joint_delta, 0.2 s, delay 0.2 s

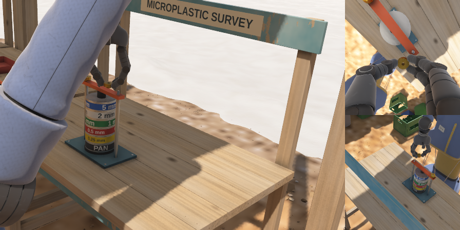R joints 151 10 -123 108 -52 51 -124, 619 66 286, 0 0 -100, 67 -75 0, 21, tips 0 -23 176, 15 20 178, -15 21 178. Torso joints 467. Base. Camera -196 -837 652, 74 58 -36, 64 -76 9

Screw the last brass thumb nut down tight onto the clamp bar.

R502503472489502500287485t500511496i500492498m500491497 B500500500
